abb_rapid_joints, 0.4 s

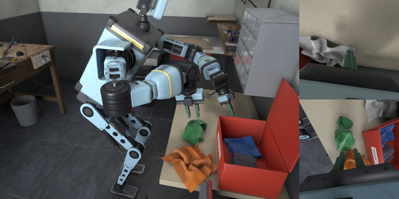R joints 120 75 -86 131 -97 80 -29, 438 -310 142, 24 9 -97, 97 -10 23, 28. L joints 108 4 -92 69 54 -63 58, 645 -63 26, 47 -19 -86, 28 96 -5, 0. Torso joints 338. Base. Camera 430 -1146 672, -19 85 -49, 97 22 0
T_ROB_R: MoveAbsJ [120.1,75.1,-85.6,130.5,-96.9,80.1,-28.6], vmax, fine, tool0;
T_ROB_R: g_MoveTo 27.9;
T_ROB_L: MoveAbsJ [107.9,3.6,-91.5,69.4,53.9,-62.7,58.2], vmax, fine, tool0;
T_ROB_L: g_MoveTo 0.0;
Set_torso [338.4];
Set_base [0.0,0.0,0.0];

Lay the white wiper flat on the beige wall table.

T_ROB_L: MoveAbsJ [107.8,3.9,-91.4,69.3,54.0,-62.4,57.8], vmax, fine, tool0;
T_ROB_L: g_MoveTo 28.0;
Set_base [-0.2,-0.1,0.0];
